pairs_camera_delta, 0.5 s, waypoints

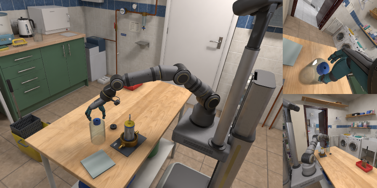R -227 121 928, -6 86 51, -97 7 -24, 53, tips 13 5 105, 18 71 106, 3 70 105. Base. Camera 1558, 6 -86 -50

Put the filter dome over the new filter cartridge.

position x=-1 y=+14 z=+9 grip=-36 thumb thumb_x=+0 thumb_y=+17 thumb_z=+0 index index_x=+0 index_y=-10 index_z=+0 middle middle_x=+0 middle_y=-13 middle_z=+0 | base forward=+0 left=+0 turn_left=+0.0
